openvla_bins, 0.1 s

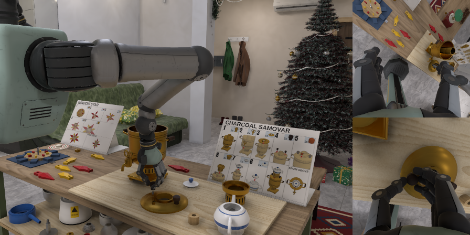R -92 248 1164, 7 95 30, 95 2 -31, 22, tips 0 -18 144, 23 12 145, 0 22 147, -23 13 145. L -561 -235 1238, 28 83 48, 96 -28 -6, 126, tips 0 76 145, 23 -74 147, 0 -74 147, -23 -74 147. Base. Camera 536, 1 -98 -19

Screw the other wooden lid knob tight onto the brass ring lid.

128 130 128 128 128 128 15 128 128 128 128 128 128 128 128 128 128 128 128 128 128 128 128 128 128 255 128 128 128 128 128 128 128 128 128 128 128 128 128 128 128
